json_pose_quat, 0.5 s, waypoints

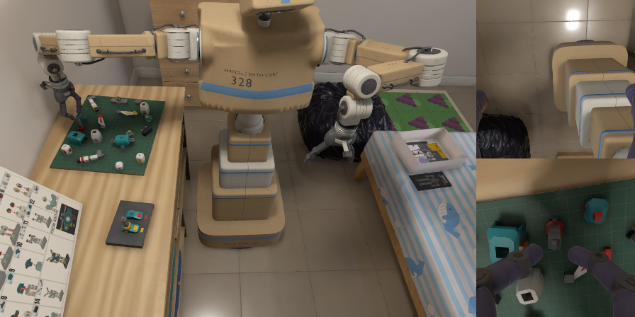R 11 -714 875, 0 0 -100, -96 29 0, 23, tips 0 -20 146, 0 19 146. L 345 219 997, 0 0 -100, 0 -100 0, 126, tips 0 75 146, 0 -74 147. Base. Camera 943 -171 1784, -61 9 -79, 6 100 7
{"right": {"position": [0.011, -0.714, 0.875], "rotation": [0.002, -0.595, 0.804, 0.000], "gripper": 0.023, "thumb": [0.000, -0.020, 0.146], "index": [0.000, 0.019, 0.146]}, "left": {"position": [0.345, 0.219, 0.997], "rotation": [0.000, -1.000, 0.000, 0.001], "gripper": 0.126, "thumb": [0.000, 0.075, 0.146], "index": [0.000, -0.074, 0.147]}, "base": [0.000, 0.000, 0.000]}

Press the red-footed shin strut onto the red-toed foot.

{"right": {"position": [0.012, -0.714, 0.820], "rotation": [0.002, -0.598, 0.801, 0.000], "gripper": 0.027, "thumb": [0.000, -0.022, 0.146], "index": [0.000, 0.021, 0.146]}, "left": {"rotation": [0.000, -1.000, 0.000, 0.002]}, "base": [0.000, 0.000, 0.001]}
